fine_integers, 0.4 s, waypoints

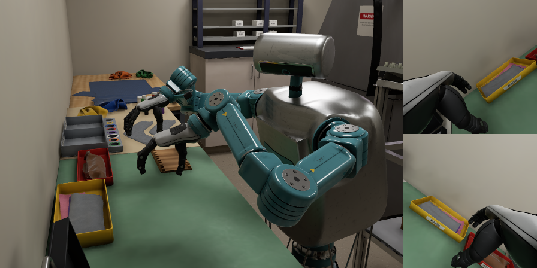R 538 -193 202, 22 18 -96, 97 -1 23, 80, tips 15 -1 125, 21 94 126, 4 94 125. L 540 108 202, 22 -17 -96, -97 1 -23, 80, tips 15 1 124, 21 -94 125, 4 -94 125. Base. Camera 701 1020 589, -27 -91 -31, -96 28 0
53831,-19265,20186,21581,21896,4423,8036,1463,-107,12457,2108,9424,12557,357,9433,12547,53962,10832,20201,-21398,22028,-4361,7978,1486,61,12434,2117,-9409,12513,360,-9426,12542,0,0,0

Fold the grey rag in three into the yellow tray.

done
